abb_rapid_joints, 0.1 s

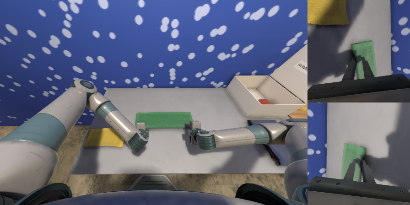R joints 56 53 -107 137 1 -82 10, 484 -236 29, 67 1 -75, -75 0 -67, 24. L joints 76 15 -130 131 18 -97 43, 479 73 29, 66 1 -75, 75 1 66, 24. Torso joints 748. Base. Head 0 49. Camera 133 -1 691, 66 0 -75, 0 -100 0
T_ROB_R: MoveAbsJ [56.3,52.9,-106.9,136.8,0.6,-81.9,9.8], vmax, fine, tool0;
T_ROB_R: g_MoveTo 23.7;
T_ROB_L: MoveAbsJ [76.5,15.3,-129.9,130.5,17.6,-96.7,43.0], vmax, fine, tool0;
T_ROB_L: g_MoveTo 24.1;
Set_torso [748.4];
Set_base [0.0,0.0,0.0];
Set_head [0.1,48.7];

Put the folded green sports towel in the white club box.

T_ROB_R: MoveAbsJ [56.3,53.0,-106.8,137.4,0.7,-82.4,9.7], vmax, fine, tool0;
T_ROB_L: MoveAbsJ [76.7,15.4,-129.6,131.2,17.9,-97.2,43.0], vmax, fine, tool0;
Set_base [0.1,-0.1,0.0];
Set_head [0.1,48.6];
